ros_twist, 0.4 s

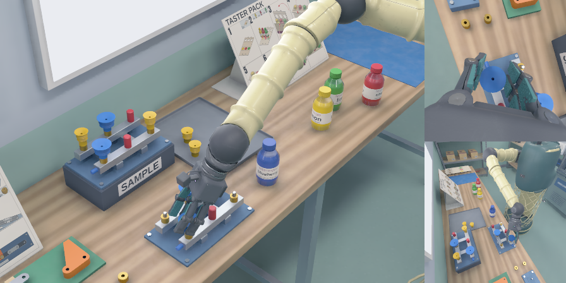R 769 392 910, 36 30 -88, 63 -78 0, 47. Camera 267 1372 1996, 32 -72 -61, -92 -40 0

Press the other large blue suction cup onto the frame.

twist: {linear: {x: 0.000, y: 0.000, z: 0.028}, angular: {x: 0.00, y: 0.00, z: 0.00}}
gripper: {position: 0.038}
